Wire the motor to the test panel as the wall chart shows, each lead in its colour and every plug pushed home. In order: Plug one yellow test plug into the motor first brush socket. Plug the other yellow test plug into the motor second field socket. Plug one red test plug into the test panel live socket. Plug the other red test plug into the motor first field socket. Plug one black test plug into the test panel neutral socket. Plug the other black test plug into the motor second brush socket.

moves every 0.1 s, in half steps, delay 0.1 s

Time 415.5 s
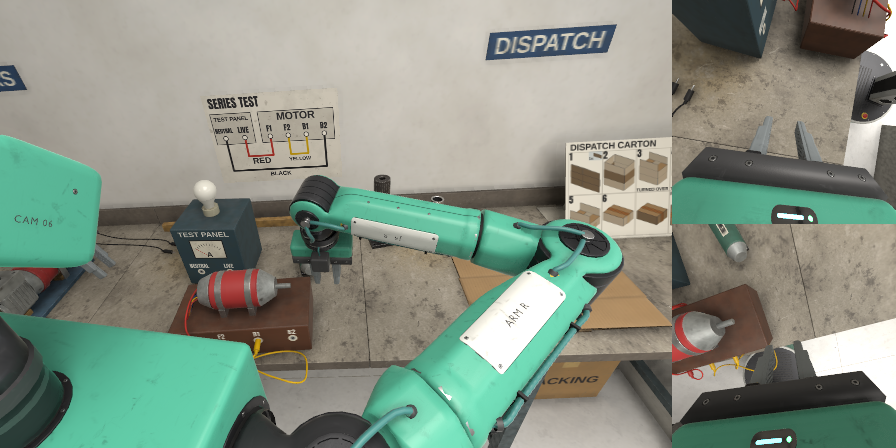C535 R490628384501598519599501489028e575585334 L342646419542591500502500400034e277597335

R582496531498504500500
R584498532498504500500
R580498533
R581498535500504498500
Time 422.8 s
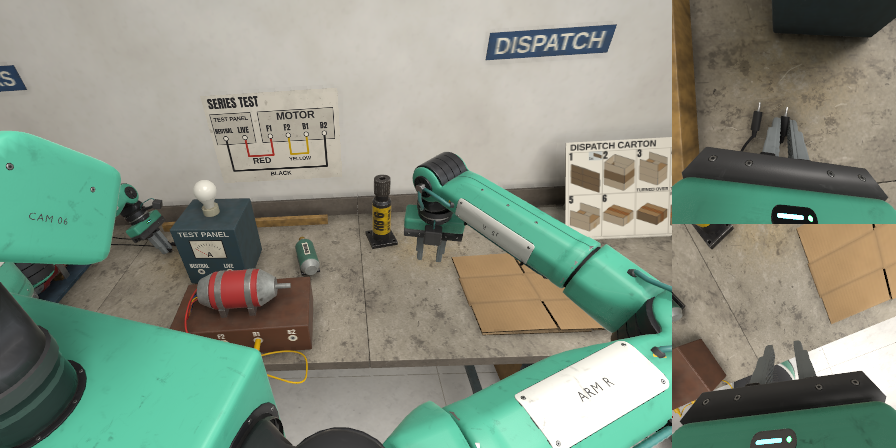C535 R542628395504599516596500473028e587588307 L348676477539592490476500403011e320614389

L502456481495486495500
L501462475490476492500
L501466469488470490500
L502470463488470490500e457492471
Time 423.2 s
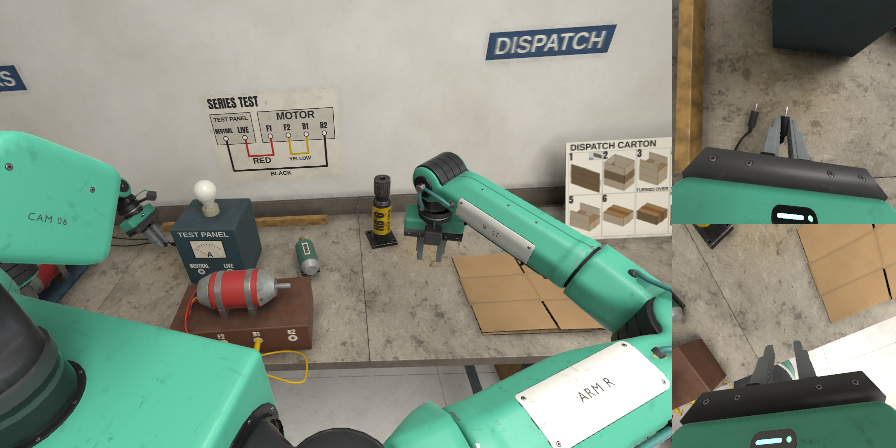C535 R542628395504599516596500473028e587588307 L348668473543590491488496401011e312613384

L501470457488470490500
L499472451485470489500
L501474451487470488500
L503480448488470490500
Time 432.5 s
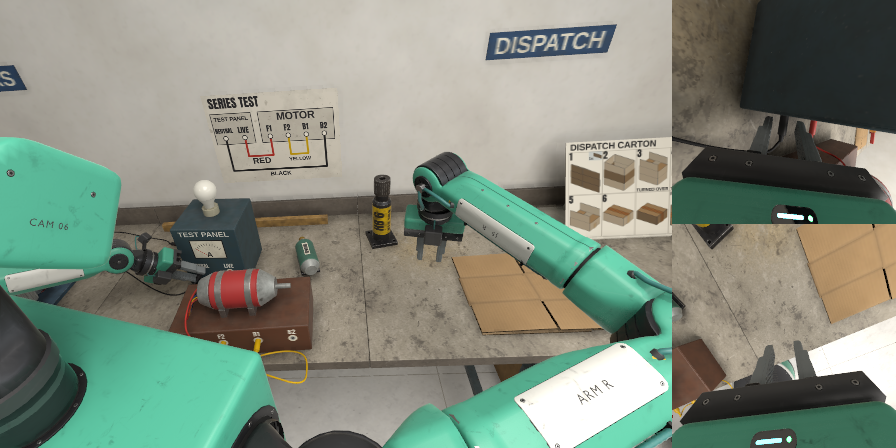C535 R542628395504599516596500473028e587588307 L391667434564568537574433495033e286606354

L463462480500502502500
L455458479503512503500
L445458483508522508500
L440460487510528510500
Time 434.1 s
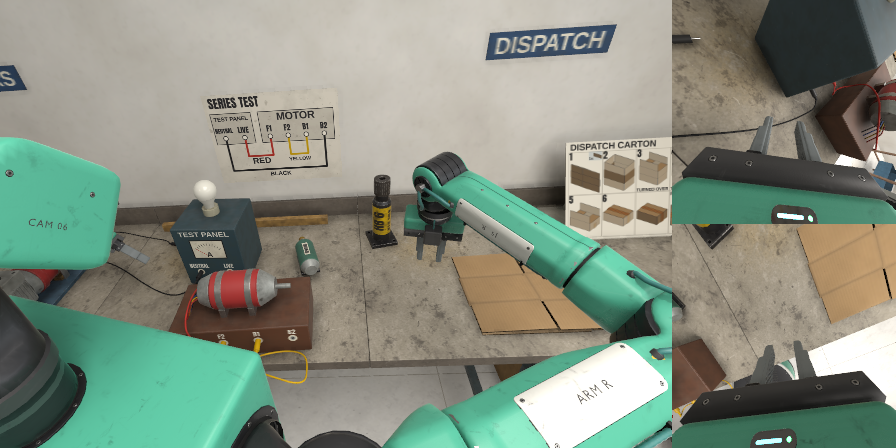C535 R542628395504599516596500473028e587588307 L356653438560580508559462429033e283599351

L485502534511530512500
L485504536511530512500e529518547
L488504539511530512500
L489504541511530512500
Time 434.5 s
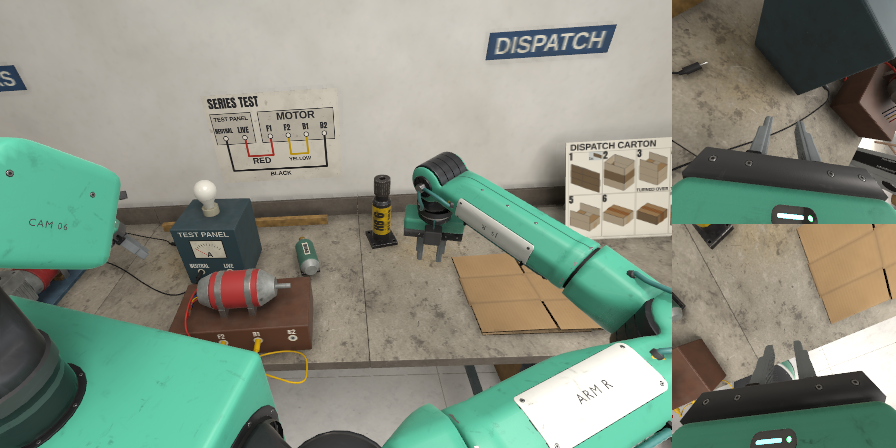C535 R542628395504599516596500473028e587588307 L353654446554584501544473415033e289604360

L490506539511528512500
L489504541511530512500
L489506543511530512500
L492512547511530512500
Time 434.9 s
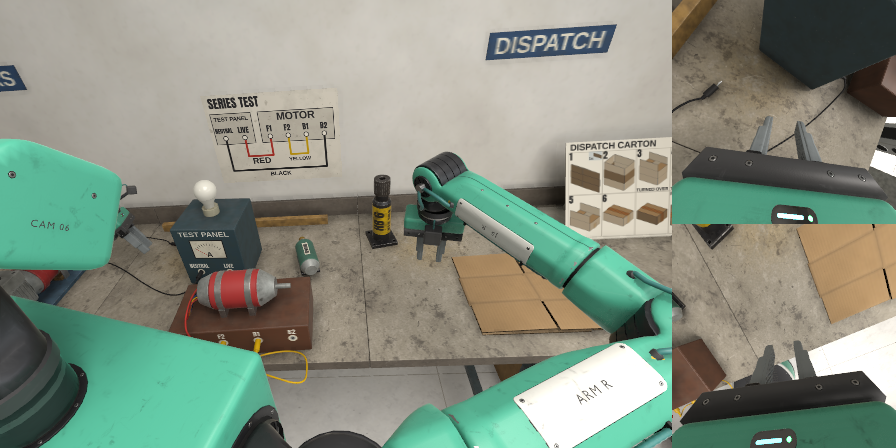C535 R542628395504599516596500473028e587588307 L350655455546588496525482405033e296607370

L495518550511530512500
L498522558511530512500
L502528563513530512500
L504532567513528512500
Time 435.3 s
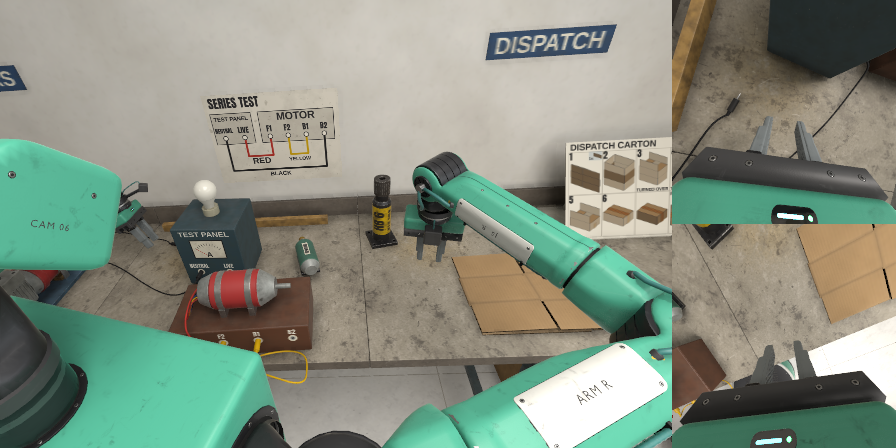C535 R542628395504599516596500473028e587588307 L349660467538592493504491401033e308610381

L507536568511528512500
L508534566511526512500
L509530559510524510500
L506522544508518508500
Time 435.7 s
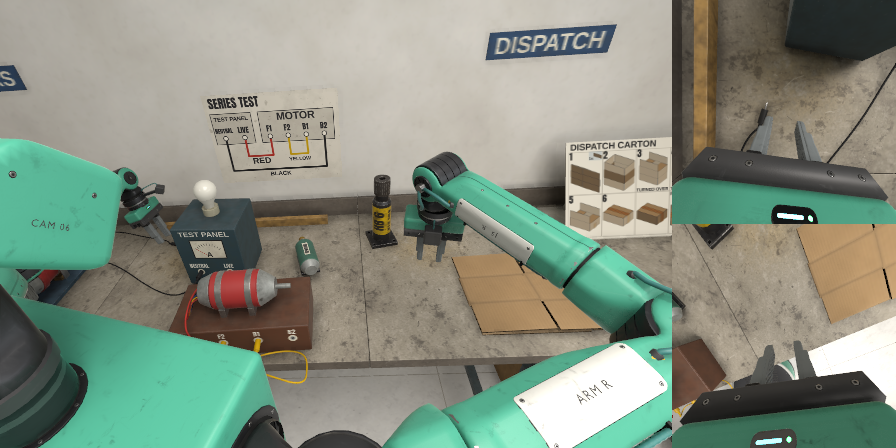C535 R542628395504599516596500473028e587588307 L349668481529595493484497401033e326611394

L504514530508512507500
L501506514
hold
hold
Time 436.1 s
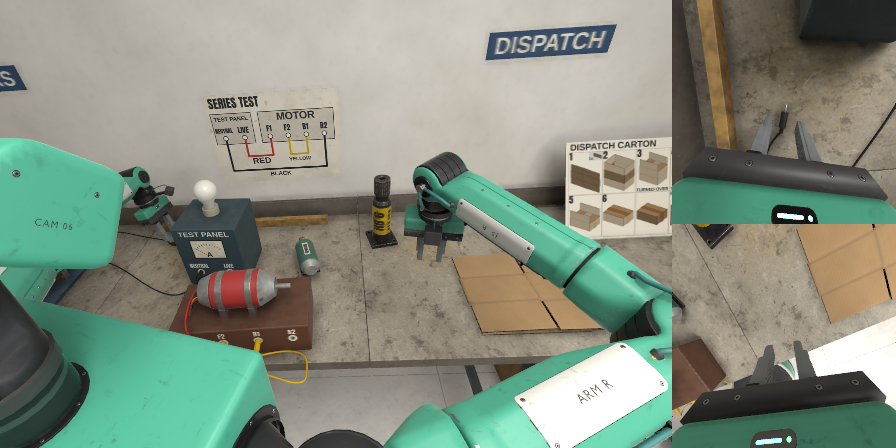C535 R542628395504599516596500473028e587588307 L350671487525597494477500403033e332611397

hold
hold
L500504498
L500510498
L499518496500502500500
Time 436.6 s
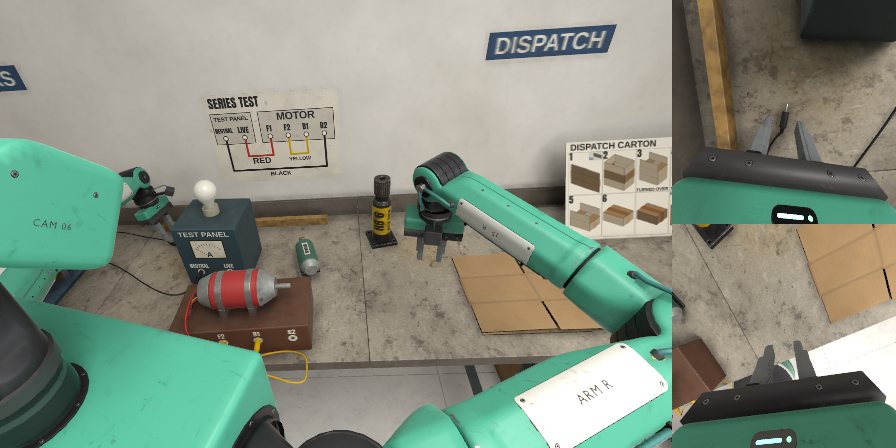C535 R542628395504599516596500473028e587588307 L350672487525597494477500403033e333611397

L499522496
L499526496
L501526496
L501520496
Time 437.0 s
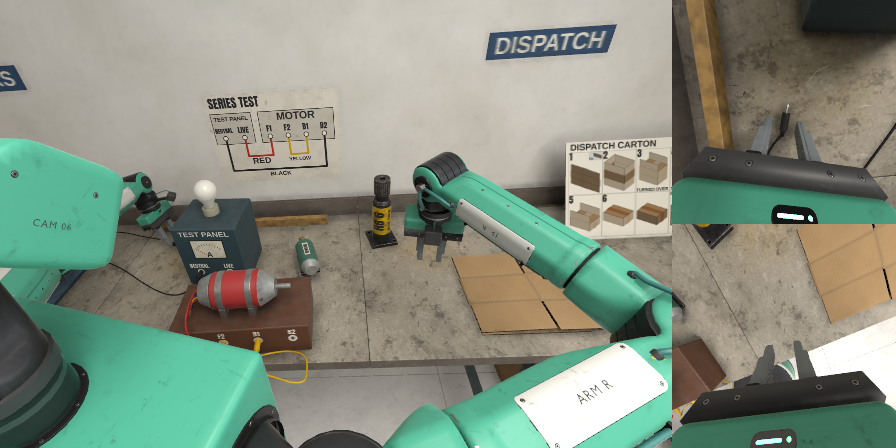C535 R542628395504599516596500473028e587588307 L350677487525597494476500403033e335614397

L501512496500502500500
hold
hold
hold
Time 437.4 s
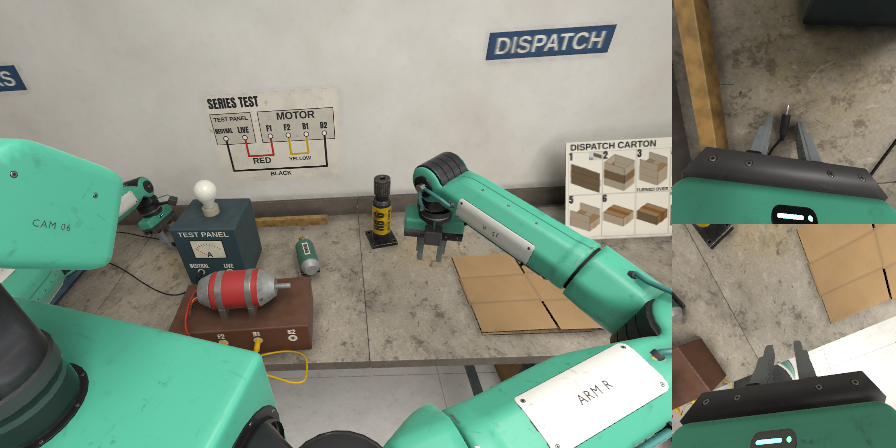C535 R542628395504599516596500473028e587588307 L350679487525597493475500403033e336614398

hold
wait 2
L499502496500500500467
hold
hold
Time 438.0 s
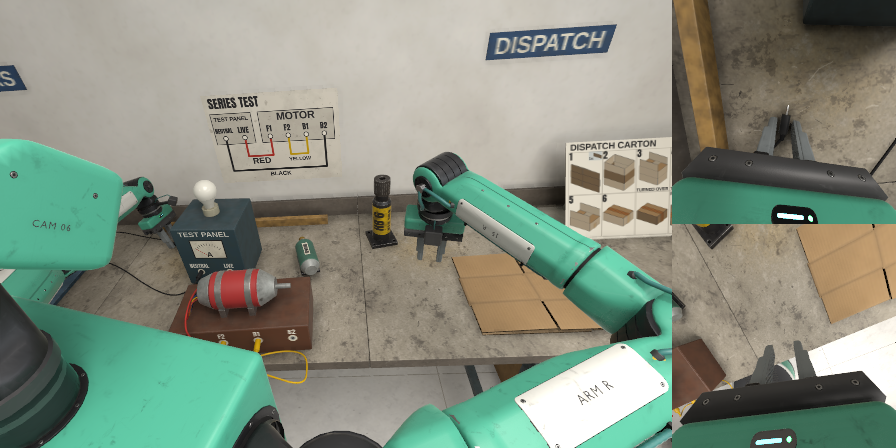C535 R542628395504599516596500473028e587588307 L350679487525597494475500403012e335614398

L502502498
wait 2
L501490496
L501474494e494484501
L500456492
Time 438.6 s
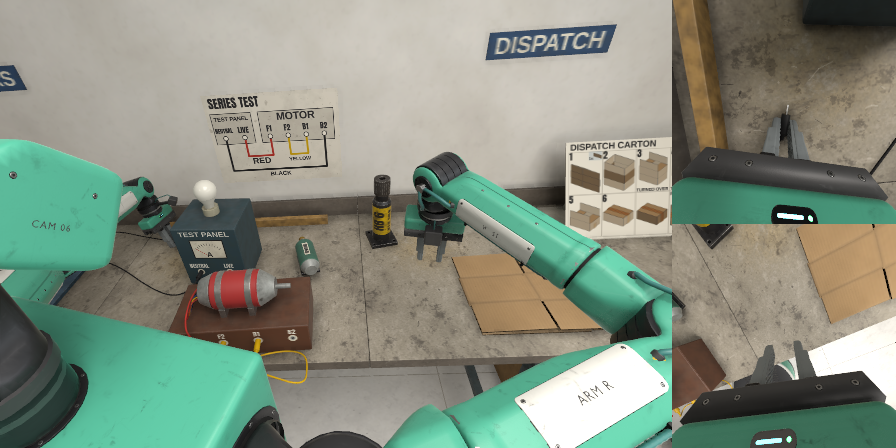C535 R542628395504599516596500473028e587588307 L350678487525597493475500403011e334613397

L501444485500496500500
L499440476500490500500
L499438466500484500500
L497442449500480500500
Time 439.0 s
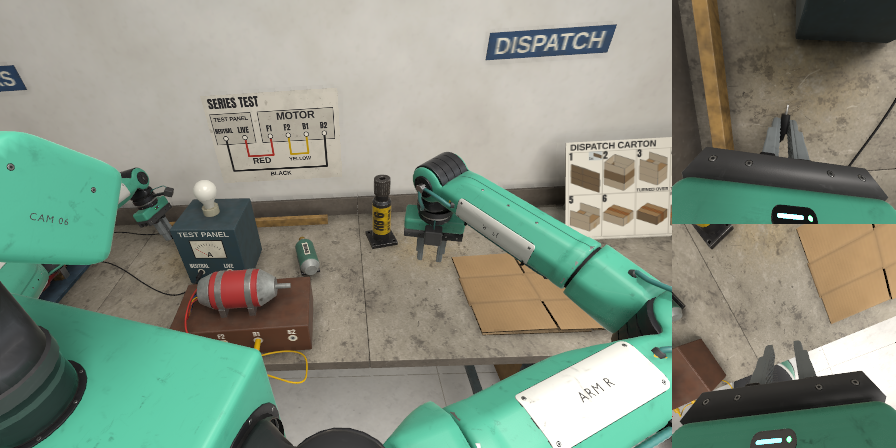C535 R542628395504599516596500473028e587588307 L350667484525597495480500402011e323610392

L496446437500480498500
L496448427500480498500
L500452424498480498500e432480449
L503452421498480498500
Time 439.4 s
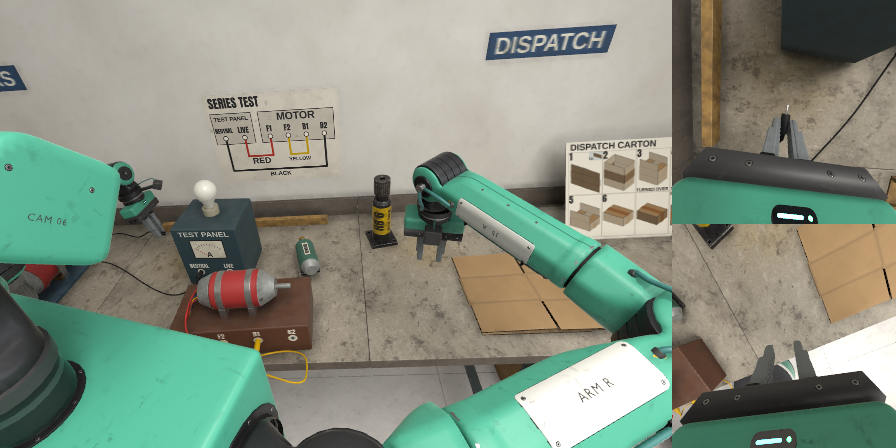C535 R542628395504599516596500473028e587588307 L350656470525597499495501400011e306607380

L504454423500480498500
L506458427500478498500
L511460430498476498500
L518458433498474498500
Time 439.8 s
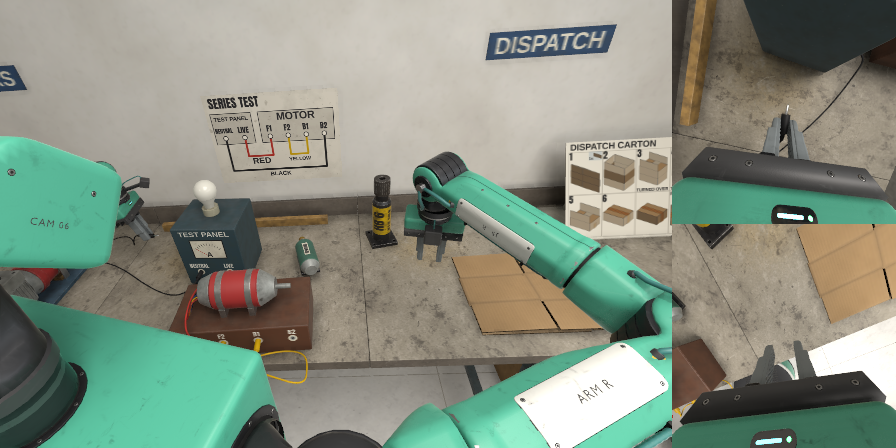C535 R542628395504599516596500473028e587588307 L351647455526597503511501401011e295602368

L522458432500472500500
L525460429500472500500
L529462426500472498500
L533464425498472498500
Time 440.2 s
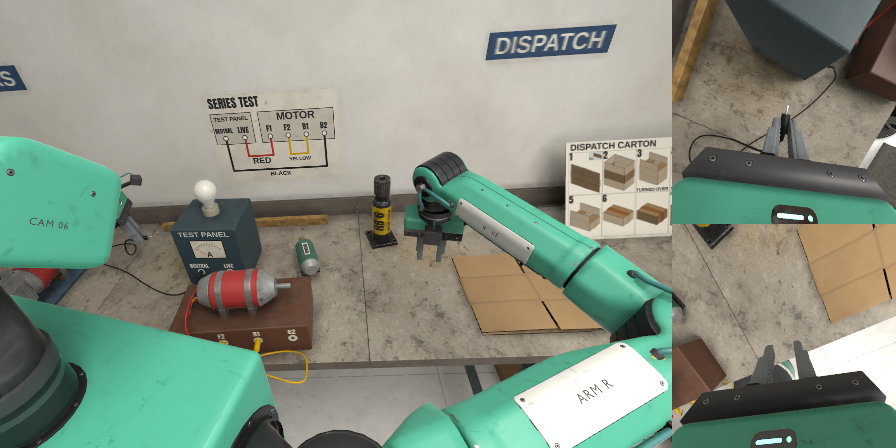C535 R542628395504599516596500473028e587588307 L356639441524597509531501405011e288598359

L537466426498472500500
L540470432500472500500
L546472437500472498500
L549474442500472498500
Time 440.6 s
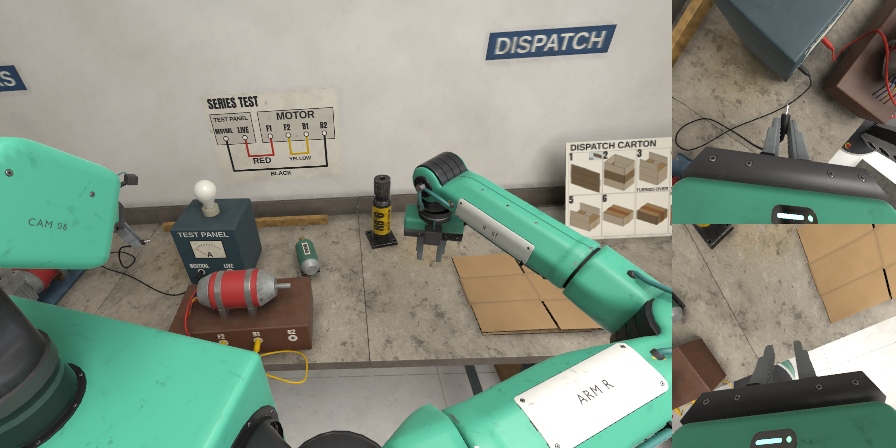C535 R542628395504599516596500473028e587588307 L364633426522597514551501414011e285596355

L554478449498474500500
L558482457498474500500
L559486462500474500500e525502540
L564486465500474500500
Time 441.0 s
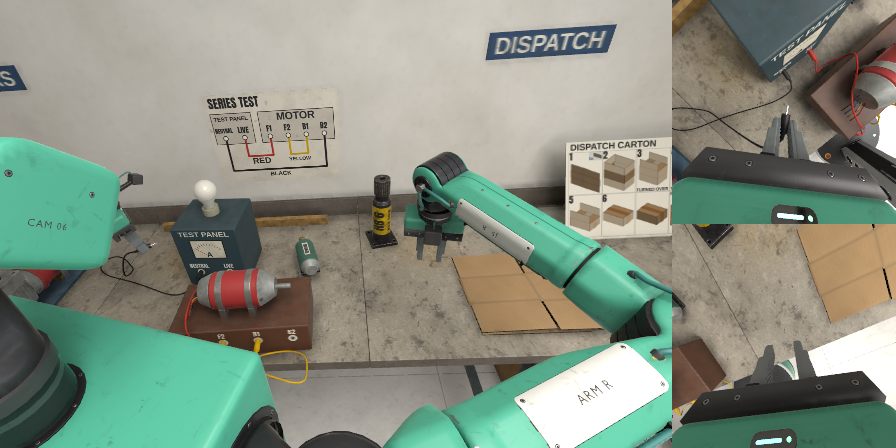C535 R542628395504599516596500473028e587588307 L376629416519597517567500426011e289597361

L566488465500474498500
L566490465500476498500
L568492465500476500500
L572492464500476500500
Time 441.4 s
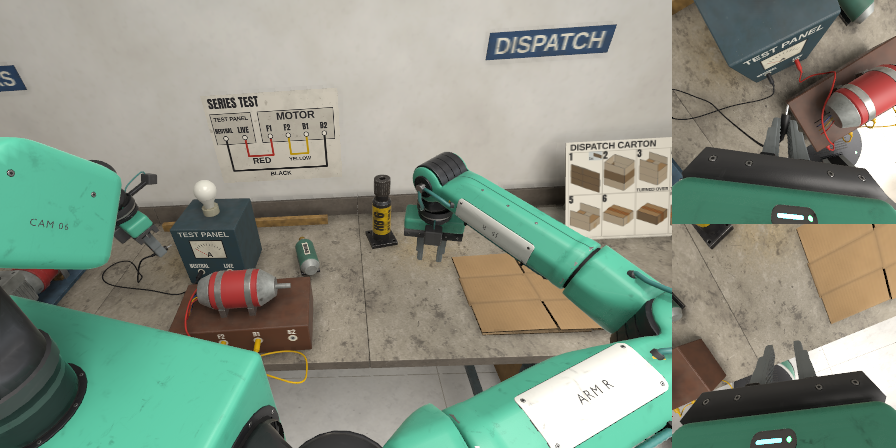C535 R542628395504599516596500473028e587588307 L390626409516597521580500439011e298598373

L573494461500474500500
L574494463500474500500
L574496463500476500500
L575494461500476498500e587490561
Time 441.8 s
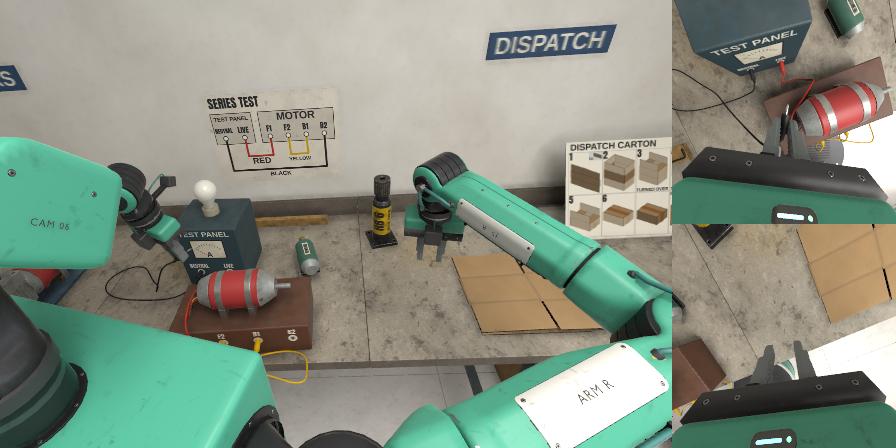C535 R542628395504599516596500473028e587588307 L406626402511597523590500456011e314600388

L573496461500474498500e583468553
L573496461500476500500e585450551
Re498500502 L570498462500478500500e588454544
L570500462500482498500e587454534
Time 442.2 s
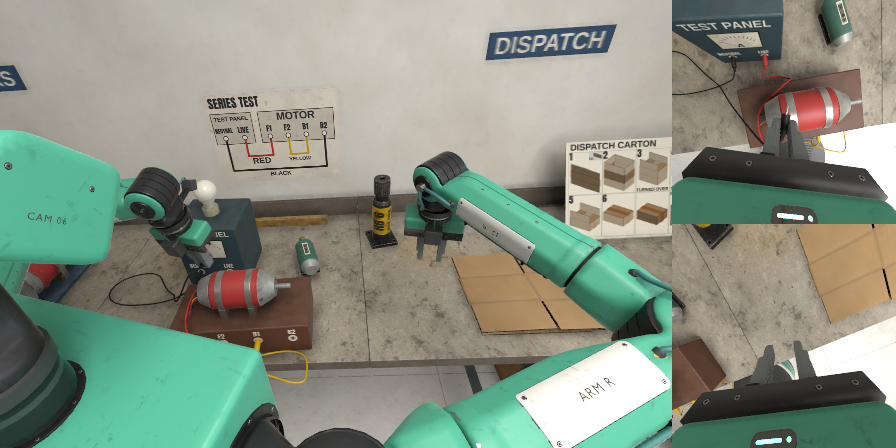C535 R542628395504599516596500473028e587588307 L422626395507597525596501472011e332592399

L573502459500484498500e593458531
L575510457500486498500
L578514454500486498500e603468522
L574518455500488500500
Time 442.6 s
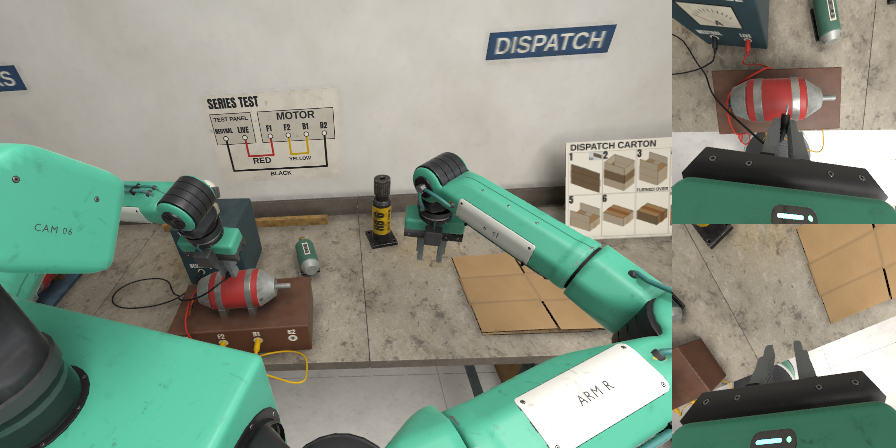C535 R542628395504599516596500473028e587587307 L439627387504597526599500484011e353584406

L570520454500488500500e601486511
L564526455498486498500
L560526458500486498500
L553528460500488498500
